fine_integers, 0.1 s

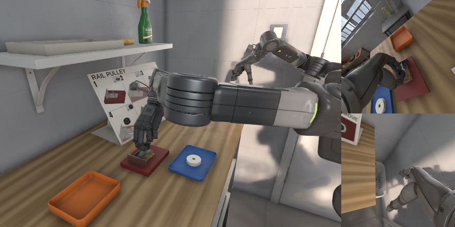R 566 -85 183, 0 0 -100, 100 0 0, 96, tips 15 -12 123, 21 106 124, 4 106 125, -13 107 122, -28 104 102. L 434 520 68, 1 0 -100, 60 -80 1, 23, tips 14 -28 124, 23 -67 125, 5 -65 125, -10 -43 56, -22 -42 51. Base. Camera -94 742 419, 79 -48 -39, -52 -86 0
56649,-8513,18325,-22219,-22203,52,9600,1496,-1204,12306,2111,10564,12424,396,10632,12533,-1254,10668,12163,-2815,10435,10223,43417,51982,6782,29762,9862,69,2307,1402,-2804,12418,2314,-6691,12498,547,-6531,12520,-1035,-4293,5569,-2187,-4193,5111,0,0,0

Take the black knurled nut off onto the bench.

56627,-8472,18378,-22211,-22207,51,9600,1492,-1200,12307,2112,10562,12425,393,10631,12533,-1256,10666,12164,-2816,10434,10224,43512,52096,6841,27337,15518,-11,840,1752,-4234,12113,2240,-6023,12325,642,-6003,12280,-1049,-4321,5522,-2142,-4191,5121,8,5,-2
